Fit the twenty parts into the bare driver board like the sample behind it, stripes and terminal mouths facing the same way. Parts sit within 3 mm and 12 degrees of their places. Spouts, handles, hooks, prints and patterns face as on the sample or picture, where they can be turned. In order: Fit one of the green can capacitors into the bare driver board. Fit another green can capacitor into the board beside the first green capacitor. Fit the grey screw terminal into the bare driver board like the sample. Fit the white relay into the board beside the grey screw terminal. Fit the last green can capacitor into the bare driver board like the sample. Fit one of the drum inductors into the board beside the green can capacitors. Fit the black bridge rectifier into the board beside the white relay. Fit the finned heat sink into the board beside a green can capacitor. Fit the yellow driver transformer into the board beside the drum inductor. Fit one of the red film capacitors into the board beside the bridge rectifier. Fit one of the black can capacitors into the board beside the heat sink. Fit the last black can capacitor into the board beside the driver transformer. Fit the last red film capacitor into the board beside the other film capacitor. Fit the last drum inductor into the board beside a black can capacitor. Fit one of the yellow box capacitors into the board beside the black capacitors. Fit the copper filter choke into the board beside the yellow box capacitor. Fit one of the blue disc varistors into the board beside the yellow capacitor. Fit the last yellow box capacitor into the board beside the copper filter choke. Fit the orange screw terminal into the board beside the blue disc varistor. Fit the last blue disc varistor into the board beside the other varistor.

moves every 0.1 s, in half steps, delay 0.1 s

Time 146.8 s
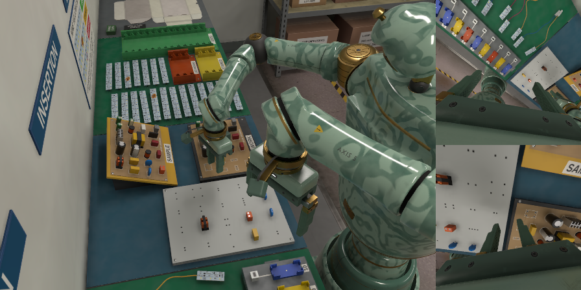C542 R497717459500600500440499580037e531653524 L528647361500600501433499575110e581595312

R485500401498432500500
R483500401499432502500
R484498403499434502500
R483500409500434502500
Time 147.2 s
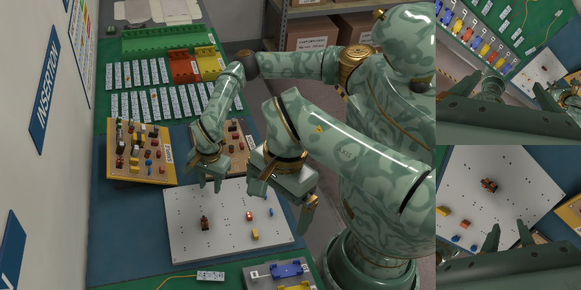C542 R493717437500600500408500539037e522656505 L528646361500600501433499575110e581595312

R486506419500434502500
R490514435499440502500
R493520454498450500500
R493522473498466500500
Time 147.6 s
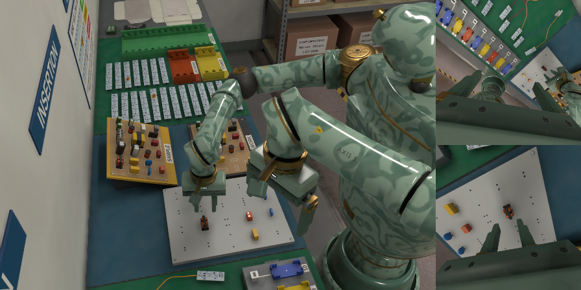C542 R490719421500600501400500493037e518660488 L528647361500600501433499575110e581595312

R497518488499482502500
R500510498500492502500
R502504500
hold
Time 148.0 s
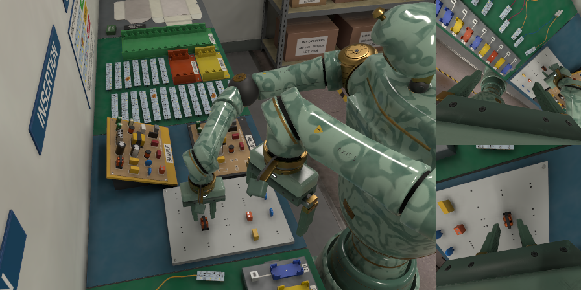C542 R490722418500600501402500480037e519663483 L528646361500600501433499575110e581595312

hold
hold
R500510502498500500500
R500524502
R500530500
